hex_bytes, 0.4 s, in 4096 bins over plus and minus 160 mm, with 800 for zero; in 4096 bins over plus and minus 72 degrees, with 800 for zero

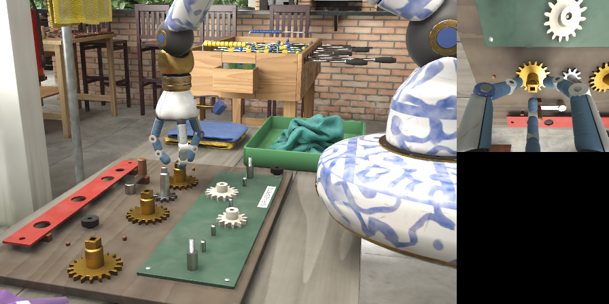R -103 322 978, 0 100 0, -70 1 -71, 40, tips 0 -28 146, 24 14 146, -25 14 147. Base. Camera 397, 0 30 95, 100 0 0

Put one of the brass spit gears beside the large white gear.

7FC80490C800800800B76800800800800800800800800800800800800
